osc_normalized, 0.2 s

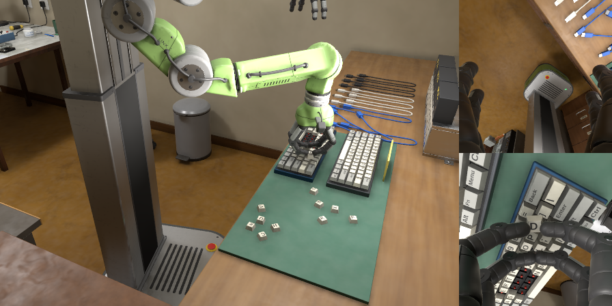R 470 -50 854, -2 4 -100, -98 -21 1, 9, tips 18 -12 131, 18 13 131, -18 6 130, -18 -7 130. L 424 476 1116, 0 0 -100, 56 -83 0, 126, tips 18 74 147, 18 -74 147, -18 -74 147, -18 74 147. Base. Camera 429 -938 1378, -17 84 -52, 98 20 0

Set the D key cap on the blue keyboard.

[-0.007, 0.139, 0.006, 0.004, -0.011, 0.219, 1.00, 0.000, 0.000, 0.000, 0.000, 0.000, 0.000, 0.000, 0.000, 0.000, 0.000, 0.000, 0.000, 0.000, 0.000, 0.000, 0.000, 0.000, 0.000, -1.00, 0.000, 0.000, 0.000, 0.000, 0.000, 0.000, 0.000, 0.000, 0.000, 0.000, 0.000, 0.000, 0.000, 0.000, 0.000]
